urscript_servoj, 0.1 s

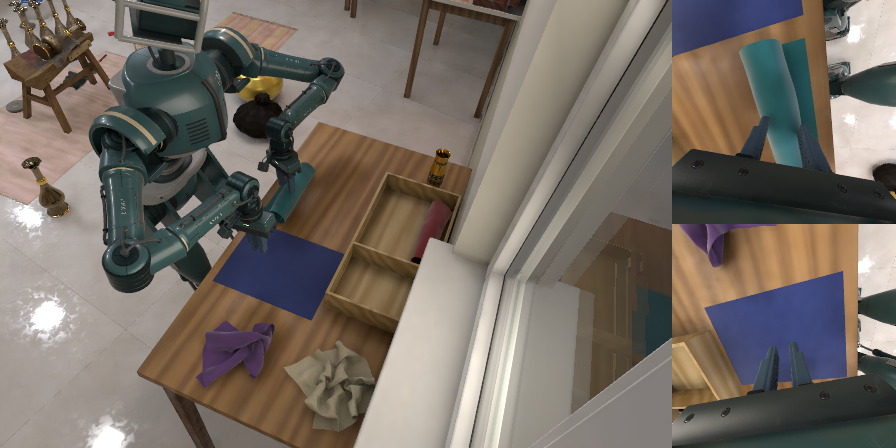R joints 79 55 -87 132 74 -88 -13, 356 -186 119, 14 0 -99, -99 0 -14, 16. L joints 72 38 -95 135 63 -89 162, 294 101 61, 11 -1 -99, -90 43 -10, 40. Torso joints 368. Base. Camera 772 -831 1102, -20 62 -76, 92 38 6
servoj([1.3864, 0.9658, -1.5176, 2.3117, 1.2885, -1.5409, -0.2224]) # right
rq_move(218) # right
servoj([1.2611, 0.6560, -1.6638, 2.3504, 1.0909, -1.5521, 2.8349]) # left
rq_move(162) # left
set_torso([0.368])
set_base([0.000, 0.000, 0.0000])

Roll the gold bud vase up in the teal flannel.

servoj([1.2516, 0.6510, -1.6696, 2.3689, 1.0774, -1.5609, 2.8571]) # left
set_base([0.000, 0.000, -0.0001])
